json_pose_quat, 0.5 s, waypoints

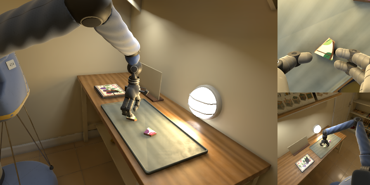R 744 -219 40, 0 0 -100, -69 -72 -1, 49, tips 0 -37 160, 15 35 161, -15 35 161. Base. Camera 472 -1061 519, 32 87 -37, 95 -31 7
{"arm": {"position": [0.744, -0.219, 0.040], "rotation": [0.002, -0.929, 0.371, -0.002], "gripper": 0.049, "thumb": [0.000, -0.037, 0.160], "index": [0.015, 0.035, 0.161], "middle": [-0.015, 0.035, 0.161]}, "base": [0.000, 0.000, 0.000]}

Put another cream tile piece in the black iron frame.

{"arm": {"position": [0.745, -0.219, 0.016], "rotation": [0.002, -0.928, 0.372, -0.001], "gripper": 0.050, "middle": [-0.015, 0.036, 0.161]}, "base": [0.000, 0.000, -0.001]}
